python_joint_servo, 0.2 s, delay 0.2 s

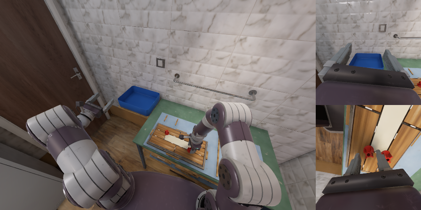R joints -6 22 37 105 0 15 83, 379 -153 88, 0 0 -100, 97 23 0, 46. L joints 60 -4 59 91 -70 -82 -160, 443 431 400, 98 -16 7, -14 -97 -21, 94. Torso joints 763. Base. Camera 23 17 823, 70 14 -70, 19 -98 0
right.servo_j([-0.110, 0.387, 0.652, 1.837, 0.000, 0.263, 1.452])
right.gripper.move(0.046)
left.servo_j([1.042, -0.074, 1.030, 1.581, -1.222, -1.426, -2.788])
left.gripper.move(0.094)
torso.move(0.763)
base.move(0.000, 0.000, 0.000)

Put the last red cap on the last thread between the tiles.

right.servo_j([0.101, 0.323, 0.646, 1.890, -0.021, 0.276, 0.972])
right.gripper.move(0.052)
